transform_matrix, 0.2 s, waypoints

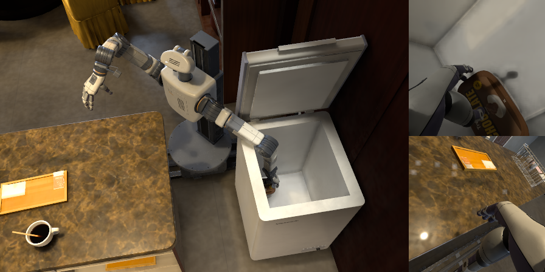R 517 -57 1032, 0 0 -100, 100 0 0, 96, tips 15 -12 123, 21 106 124, 4 106 125, -13 107 122, -28 104 102. L -45 571 124, 34 -32 -89, 70 -54 46, 78, tips 10 -29 123, 23 -124 115, -5 -119 122, -17 -126 113, -31 -111 97. Base. Camera 904 1062 2352, -36 -40 -84, -69 72 -5
right matrix: 0.000 1.000 0.001 0.517 1.000 0.000 0.000 -0.057 0.000 0.001 -1.000 1.032; gripper: 0.096; thumb: 0.015 -0.012 0.123; index: 0.021 0.106 0.124; middle: 0.004 0.106 0.125; ring: -0.013 0.107 0.122; little: -0.028 0.104 0.102
left matrix: 0.628 0.702 0.337 -0.045 0.777 -0.542 -0.319 0.571 -0.042 0.462 -0.886 0.124; gripper: 0.078; thumb: 0.010 -0.029 0.123; index: 0.023 -0.124 0.115; middle: -0.005 -0.119 0.122; ring: -0.017 -0.126 0.113; little: -0.031 -0.111 0.097
base: 0.000 0.000 0.000

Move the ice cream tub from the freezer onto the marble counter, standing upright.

right matrix: 0.000 1.000 0.000 0.518 1.000 0.000 0.000 -0.057 0.000 0.000 -1.000 1.031
left matrix: 0.628 0.690 0.359 -0.033 0.777 -0.534 -0.332 0.563 -0.038 0.488 -0.872 0.122; gripper: 0.066; thumb: 0.011 -0.028 0.124; index: 0.024 -0.124 0.114; middle: -0.006 -0.113 0.124; ring: -0.014 -0.125 0.114
